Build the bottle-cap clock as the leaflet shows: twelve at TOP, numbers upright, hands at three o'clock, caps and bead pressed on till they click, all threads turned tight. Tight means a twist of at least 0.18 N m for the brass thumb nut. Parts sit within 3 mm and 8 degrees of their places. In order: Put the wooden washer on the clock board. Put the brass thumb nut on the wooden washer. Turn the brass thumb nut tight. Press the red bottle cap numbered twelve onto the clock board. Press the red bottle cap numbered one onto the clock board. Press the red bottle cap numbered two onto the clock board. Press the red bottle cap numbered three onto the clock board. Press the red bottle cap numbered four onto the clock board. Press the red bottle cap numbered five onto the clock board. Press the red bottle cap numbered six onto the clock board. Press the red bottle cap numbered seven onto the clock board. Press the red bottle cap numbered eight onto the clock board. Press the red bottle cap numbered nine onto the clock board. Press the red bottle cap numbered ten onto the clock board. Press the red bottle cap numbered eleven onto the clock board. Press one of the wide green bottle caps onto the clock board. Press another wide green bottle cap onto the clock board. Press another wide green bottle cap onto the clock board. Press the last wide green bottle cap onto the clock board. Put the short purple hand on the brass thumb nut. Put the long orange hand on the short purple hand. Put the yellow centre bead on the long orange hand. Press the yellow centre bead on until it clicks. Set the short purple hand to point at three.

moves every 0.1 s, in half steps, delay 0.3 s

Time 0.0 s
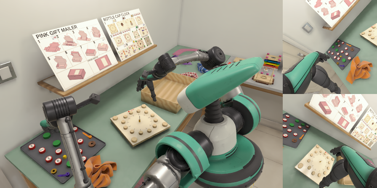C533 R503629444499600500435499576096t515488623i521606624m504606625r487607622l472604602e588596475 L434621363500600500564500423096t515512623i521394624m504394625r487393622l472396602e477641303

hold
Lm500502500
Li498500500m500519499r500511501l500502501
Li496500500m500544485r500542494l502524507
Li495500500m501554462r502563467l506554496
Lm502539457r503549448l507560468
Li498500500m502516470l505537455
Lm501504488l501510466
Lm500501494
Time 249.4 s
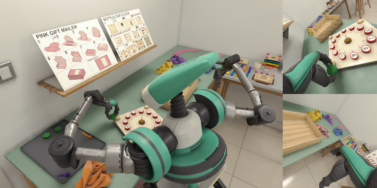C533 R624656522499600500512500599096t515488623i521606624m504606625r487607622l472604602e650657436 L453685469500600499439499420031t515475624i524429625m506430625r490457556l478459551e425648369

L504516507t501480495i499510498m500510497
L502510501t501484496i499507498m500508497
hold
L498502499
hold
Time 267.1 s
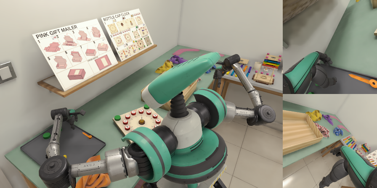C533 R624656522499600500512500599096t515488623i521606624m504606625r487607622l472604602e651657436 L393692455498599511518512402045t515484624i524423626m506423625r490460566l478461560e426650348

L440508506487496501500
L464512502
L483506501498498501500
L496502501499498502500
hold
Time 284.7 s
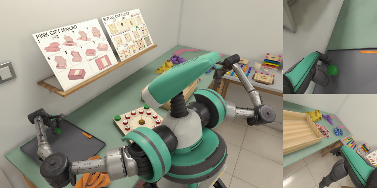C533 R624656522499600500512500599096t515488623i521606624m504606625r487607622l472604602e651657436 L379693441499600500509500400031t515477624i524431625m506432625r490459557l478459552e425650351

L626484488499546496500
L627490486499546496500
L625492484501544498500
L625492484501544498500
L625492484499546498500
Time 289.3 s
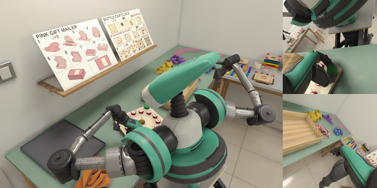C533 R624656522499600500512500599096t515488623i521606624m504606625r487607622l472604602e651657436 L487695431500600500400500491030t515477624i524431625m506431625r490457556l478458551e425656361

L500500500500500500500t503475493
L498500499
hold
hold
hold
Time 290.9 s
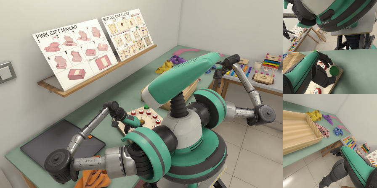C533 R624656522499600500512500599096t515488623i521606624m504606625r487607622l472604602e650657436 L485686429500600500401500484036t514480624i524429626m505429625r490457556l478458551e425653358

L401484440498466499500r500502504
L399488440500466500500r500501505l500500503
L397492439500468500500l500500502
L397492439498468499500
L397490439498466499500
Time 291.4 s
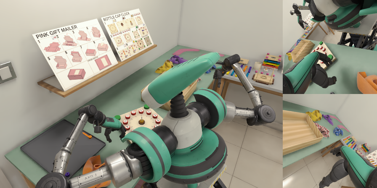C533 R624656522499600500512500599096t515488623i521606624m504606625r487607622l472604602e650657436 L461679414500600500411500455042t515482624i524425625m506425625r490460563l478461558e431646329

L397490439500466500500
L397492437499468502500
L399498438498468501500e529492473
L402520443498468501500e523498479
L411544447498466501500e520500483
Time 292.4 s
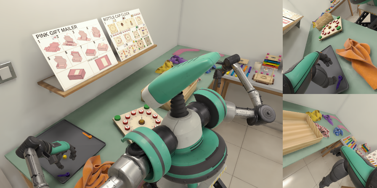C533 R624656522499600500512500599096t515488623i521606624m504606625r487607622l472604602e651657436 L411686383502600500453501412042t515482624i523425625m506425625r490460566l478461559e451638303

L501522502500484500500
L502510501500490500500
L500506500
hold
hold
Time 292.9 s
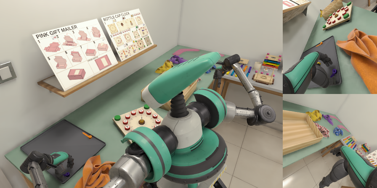C533 R624656522499600500512500599096t515488623i521606624m504606625r487607622l472604602e651657436 L409698381501600500473500404042t515482624i523425625m506425625r490460566l478461559e455636301

hold
L499500502500498500500t500495500i500505500m500505500
L499504504
L501508504t500495500i500505500m500505500
L501510502t500496500i500505500m500505500
L500510500499500502500t500496500i500504500m500504500
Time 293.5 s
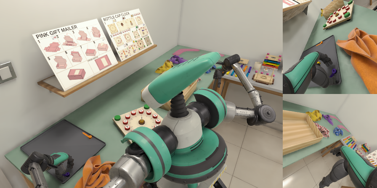C533 R624656522499600500512500599096t515488623i521606624m504606625r487607622l472604602e651657436 L409698381500600500474500403037t515479624i523428626m506427625r490460566l478461559e455636301

L500510500t500496500m500503500
L500510500t500494499i500504499m500503499l501500500
L500512500t500499500i500501500m500501500
L500512500
L500510500
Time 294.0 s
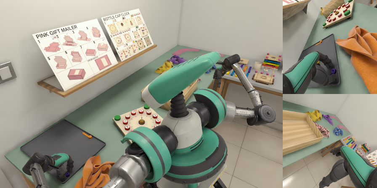C533 R624656522499600500512500599096t515488623i521606624m504606625r487607622l472604602e651657436 L409701382500600500474500403025t515474624i523434626m506434625r490460566l478461559e454636301

L500500500
hold
hold
hold
Lt499501501
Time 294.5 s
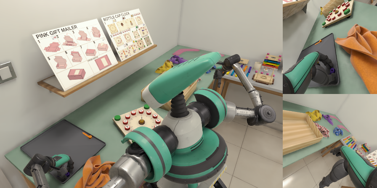C533 R624656522499600500512500599096t515488623i521606624m504606625r487607622l472604602e651657436 L409702382500600499474499403022t515471624i523435625m506434625r490460566l479460559e454636301

hold
L501500498t499498500i500504500m500504500
L501500496502500499500t500494500i500505500m500505500
L501500496i500506500m500505500
Lt500494500i500506500m500505500
Lt500499500i500501500m500505500
Lm500505500
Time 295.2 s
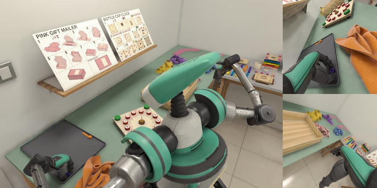C533 R624656522499600500512500599096t515488623i521606624m504606625r487607622l472604602e651657436 L409702381500600500474500403017t515470625i523438626m506438625r490460566l479460559e454636301

L500502500m500506500
Lt501495499i500504499m500501499
Lt501490497i499507498m500501498r500500499l500500499
Lt501485495i499508497m500503497r500500497l500500497
L500498500
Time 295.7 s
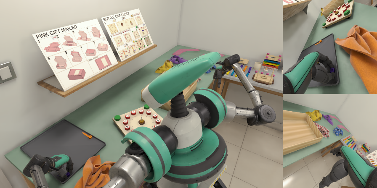C533 R624656522499600500512500599096t515488623i521606624m504606625r487607622l472604602e651657436 L409702381500600501474501403010t515468625i524439626m506446626r490460566l479460559e454636301

L500488500t502491498i499507498m500502499r500500497l501500498
L500472500500504500500i498508498r500500497l501499498
L502454501500514500500i498509498l501499498
L505436505500528500500t503491497i498509497r500500497l500500498
L513420514499546502500t503490497l500500498
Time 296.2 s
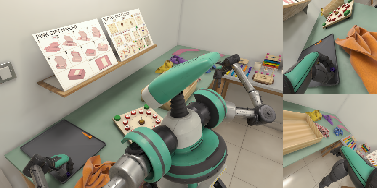C533 R624656522499600500512500599096t515488623i521606624m504606625r487607622l472604602e651657436 L409701381500600501474501403006t514465624i525439626m506446624r490460563l479460556e455636301

L526410526499556502500t503488496m500502499r500499497l500500498
L545412546500560500500t503487496i497510497l500499498
L563426562500562500500
L578454576500562500500r500499499l500499499
L584478584500560500500i498511496l500499499
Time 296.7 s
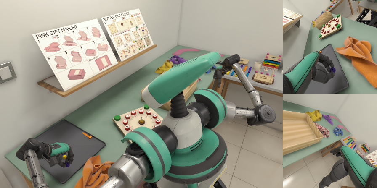C533 R624656522499600500512500599096t515488623i521606624m504606625r487607622l472604602e651657436 L412683384500600500446500416007t514465624i525440626m506447624r490460559l479460553e450637304

L587492587500560500500
L589496588500560500500t504488496r499499499
L589498588500560500500e447520618
L590496586500558500500e459514630
L588496585500558500500e471512639
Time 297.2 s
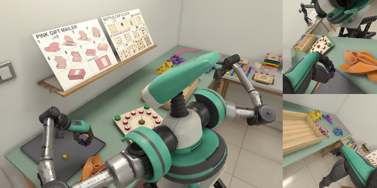C533 R624656522499600500512500599096t515488623i521606624m504606625r487607622l472604602e651657436 L432673405500600500410500457006t514465624i524440626m506447624r490459557l478458551e434644323

L587498587500560500500e485510648
L587500587500560500500e500506652
L587498587502560501500e517500651
L589498588502560501500e533484647
L589498588502558501500e547460640
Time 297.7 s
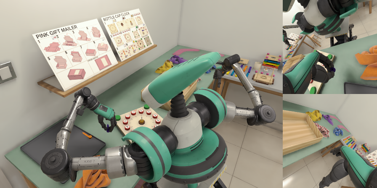C533 R624656522499600500512500599096t515488623i521606624m504606625r487607622l472604602e651657436 L455672429500600500401500511006t515465624i524439626m506447623r490458556l478458551e425648359

L587500587502558501500e563446630
L584504584502558501500e578438620
L578512576502558501500e589438609
L565522564502558501500e591450589
L544530548502556501500e581470567
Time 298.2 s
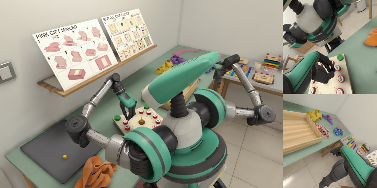C533 R624656522500600500512500599096t515488623i521606624m504606625r487607622l472604602e651657436 L479672453500600500422500562006t515465624i524439626m506447623r490458556l478458551e435641398

L527530531502552501500e563478543
L511524513502540499500e537492525
L503516505502526499500e516500511
L500510500502514501500
hold
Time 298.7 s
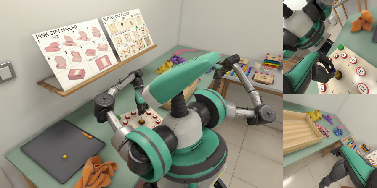C533 R624656522499600500512500599096t515488623i521606624m504606625r487607622l472604602e651657436 L494678469500600500464500593006t515465624i524439626m506447623r490458556l478458551e457630420

L500500500500502500500i498512495m500501500r500499500
hold
hold
L506504500499496502500
L513506499499492502500
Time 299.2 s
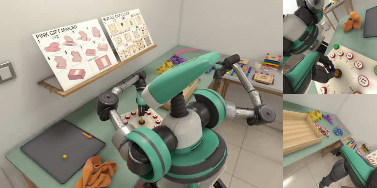C533 R624656522499600500512500599096t515488623i521606624m504606625r487607622l472604602e651657436 L495680470501600500477500597006t515465624i525440626m506447624r490457556l478458551e460630421

L515506500500490500500
L513506499500492500500
L506506500500496500500
L502506501
hold
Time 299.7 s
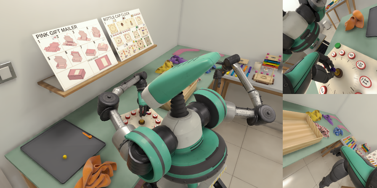C533 R624656522499600500512500599096t515488623i521606624m504606625r487607622l472604602e651657436 L497681470500600500472500596006t515465624i525440625m506447624r490457556l478458551e460631422

hold
hold
L501500498500498500500
L501502498501494498500
L501504498501494498500
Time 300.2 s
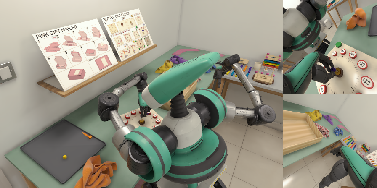C533 R624656522499600500512500599096t515488623i521606624m504606625r487607622l472604602e651657436 L498683470500600500470500596006t515465624i525440625m506447624r490457556l478458551e460632422

L500506500
L500510500
L500512500
L500510500
L500510500
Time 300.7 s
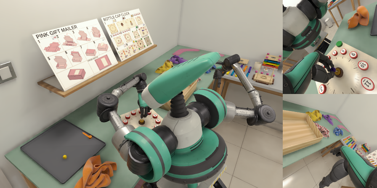C533 R624656522499600500512500599096t515488623i521606624m504606625r487607622l472604602e651657436 L498684470500600500467500594006t515465624i525440625m506447624r490457556l478458551e459633421

L500512500
L501512498
L501510498
L500510500
L500510500
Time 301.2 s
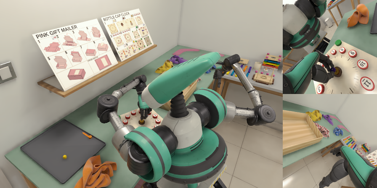C533 R624656522499600500512500599096t515488623i521606624m504606625r487607622l472604602e651657436 L498687470500600500467500595006t515465624i525440625m506447624r490457556l478458551e459634422

L500510500
L500510500e502498501
L500512500
L500512500
L500498500
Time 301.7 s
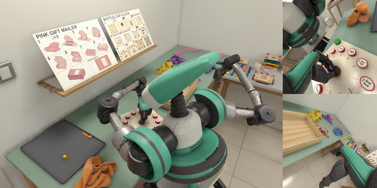C533 R624656522499600500512500599096t515488623i521606624m504606625r487607622l472604602e651657436 L498690470500600500467500594006t515465624i525440625m506447624r490457556l478458551e459636422

Lt504487496m500499501
hold
hold
hold
hold
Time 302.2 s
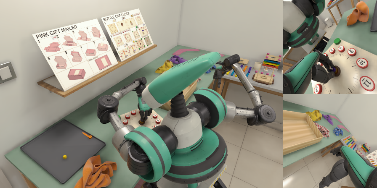C533 R624656522499600500512500599096t515488623i521606624m504606625r487607622l472604602e651657436 L498690470500600500467500595006t515465624i525440625m506448623r490457556l478458551e459636422

Lt503492498i498508498
Lt501498500i499502500
Lt500501500i500499500
Lt500501500m500498500
Lt500502499i500499499m500497500
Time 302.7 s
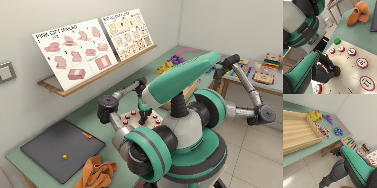C533 R624656522499600500512500599096t515488623i521606624m504606625r487607622l472604602e651657436 L498690470500600500467500595007t515465624i525440626m506447624r490457556l478458551e459636422

Lt500502500i500498500m500496500
Lt500506500i500493500m500490501r500501502l500501501
Lt500505500i499495500m500490501r500502504l501502505
Li499498500r500501503l500501503
Lm500497501r500501506l501501505
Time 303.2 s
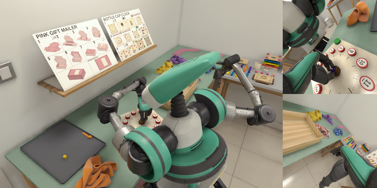C533 R624656522499600500512500599096t515488623i521606624m504606625r487607622l472604602e651657436 L498690470500600500467500595013t515469624i525437625m506444624r490457556l478458551e459636422

L501496498l501501504
L501486498r500501505
L500472500499494502500m500499500r500500502l500500502
L500456500499474502500r500500502l500500501
L496442491500450500500r500500501e465474471
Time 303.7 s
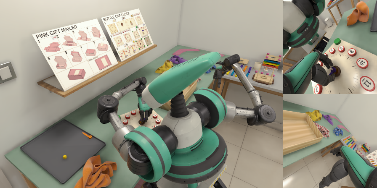C533 R624656522499600500512500599096t515488623i521606624m504606625r487607622l472604602e651657436 L498689470500600500467500595024t515473624i524433626m506434625r490460564l479461558e459635422

L483440464500426500500e425468435
L467450434500410500500e395470395
L447478410500404500500e381488356
L432500397501406498500e391500327
L415516403499412498500e417508318
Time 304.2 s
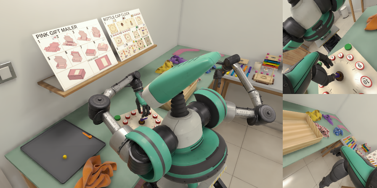C533 R624656522499600500512500599096t515488623i521606624m504606625r487607622l472604602e651657436 L496677465499600500431499573025t515473624i524433626m506433625r490460566l479461559e451630415

L404522421499416498500e447512323
L391526444499420498500e471522340
L381526464501426498500e490526368
L376524483500432500500e501522402
L374524497500436500500e506514429
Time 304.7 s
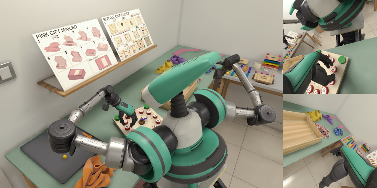C533 R624656522499600500512500599096t515488623i521606624m504606625r487607622l472604602e651657436 L474679442499600500400499499025t515473624i524433626m506433625r490460566l479461559e427629372

L375526508500440500500
L378530513499446502500
L392534515499452502500
L411534514499460502500
L435532510501468502500
